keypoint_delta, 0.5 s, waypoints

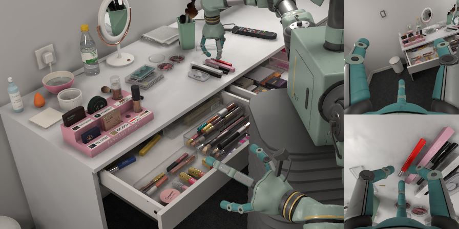R 124 916 1836, 6 100 7, -67 9 -73, 37, tips 0 -27 147, 23 13 147, -23 14 147. L 86 695 811, -66 7 75, 72 -22 66, 142, tips 0 82 147, 71 -41 147, -71 -41 147. Base. Camera 953, -4 55 83, 100 6 0

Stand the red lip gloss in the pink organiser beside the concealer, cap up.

R500513501503499504498500497t500501499i500500500m500500500 L500500500500500500500500500 B500500500
